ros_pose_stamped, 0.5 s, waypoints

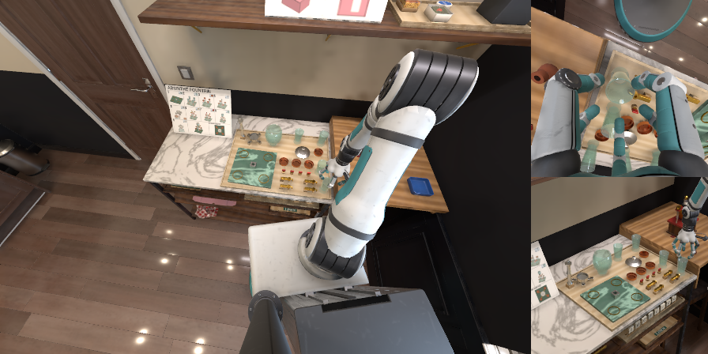R 415 -214 1006, -1 0 -100, 73 68 0, 71, tips 0 -48 146, 40 -13 146, 24 33 146, -24 33 146, -40 -13 146. Base. Camera 9 177 1792, 50 -6 -86, -13 -99 0
pose: {position: {x: 0.4150, y: -0.2139, z: 1.0060}, orientation: {x: -0.398, y: -0.918, z: 0.000, w: 0.003}}
gripper: {position: 0.0707}
thumb: {thumb_x: 0.0000, thumb_y: -0.0477, thumb_z: 0.1463}
index: {index_x: 0.0395, index_y: -0.0129, index_z: 0.1462}
middle: {middle_x: 0.0244, middle_y: 0.0331, middle_z: 0.1462}
ring: {ring_x: -0.0244, ring_y: 0.0333, ring_z: 0.1462}
little: {little_x: -0.0398, little_y: -0.0128, little_z: 0.1462}
base: {forward: 0.0000, left: 0.0000, turn_left: 0.000}

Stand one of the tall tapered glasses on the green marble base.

pose: {position: {x: 0.4153, y: -0.2130, z: 0.9906}, orientation: {x: -0.406, y: -0.914, z: 0.000, w: 0.000}}
gripper: {position: 0.0684}
thumb: {thumb_x: 0.0000, thumb_y: -0.0424, thumb_z: 0.1464}
index: {index_x: 0.0396, index_y: -0.0133, index_z: 0.1463}
middle: {middle_x: 0.0249, middle_y: 0.0345, middle_z: 0.1463}
ring: {ring_x: -0.0249, ring_y: 0.0337, ring_z: 0.1463}
little: {little_x: -0.0400, little_y: -0.0133, little_z: 0.1463}
base: {forward: 0.0000, left: -0.0001, turn_left: 0.000}
